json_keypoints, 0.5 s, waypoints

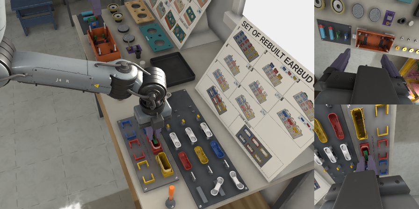R 265 -292 819, 0 0 -100, -100 0 0, 11. L 240 270 945, 0 0 -100, 0 -100 0, 94. Base. Camera 87 -785 1552, 24 61 -75, 93 -36 0
{"right": {"points": [265.1, -291.7, 939.1, 280.7, -291.9, 819.1, 249.3, -292.0, 819.1]}, "left": {"points": [240.0, 270.4, 1065.4, 240.0, 213.3, 945.4, 240.0, 327.3, 945.4]}, "base": [0.0, 0.0, 0.000]}

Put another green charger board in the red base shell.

{"right": {"points": [265.6, -289.7, 933.3, 279.1, -291.5, 813.2, 250.8, -291.6, 813.3]}, "left": {"points": [240.0, 270.3, 1065.4, 240.0, 213.3, 945.4, 240.0, 327.3, 945.4]}}
